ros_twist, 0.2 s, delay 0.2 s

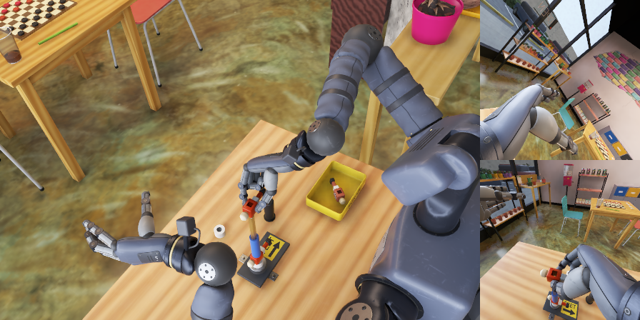R 394 95 287, 3 56 -83, 100 -4 0, 9, tips 16 29 124, 17 61 125, 6 45 63, -10 42 56, -22 42 51. L 556 298 401, 90 -44 -4, -44 -90 2, 96, tips 15 12 123, 21 -106 124, 4 -106 125, -13 -107 122, -28 -104 102. Camera 53 530 1082, 41 -50 -76, -84 -54 -10

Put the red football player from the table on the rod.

right_twist: {linear: {x: 0.006, y: 0.002, z: -0.035}, angular: {x: -0.04, y: 0.03, z: -0.08}}
right_gripper: {position: 0.000}
right_thumb: {thumb_x: 0.000, thumb_y: 0.000, thumb_z: 0.000}
right_index: {index_x: 0.000, index_y: 0.000, index_z: 0.000}
right_middle: {middle_x: 0.000, middle_y: 0.000, middle_z: 0.000}
right_ring: {ring_x: 0.000, ring_y: 0.000, ring_z: 0.000}
right_little: {little_x: 0.000, little_y: 0.000, little_z: 0.000}
left_twist: {linear: {x: 0.000, y: 0.000, z: 0.000}, angular: {x: 0.00, y: 0.00, z: 0.00}}
left_gripper: {position: 0.096}
left_thumb: {thumb_x: 0.000, thumb_y: 0.000, thumb_z: 0.000}
left_index: {index_x: 0.000, index_y: 0.000, index_z: 0.000}
left_middle: {middle_x: 0.000, middle_y: 0.000, middle_z: 0.000}
left_ring: {ring_x: 0.000, ring_y: 0.000, ring_z: 0.000}
left_little: {little_x: 0.000, little_y: 0.000, little_z: 0.000}
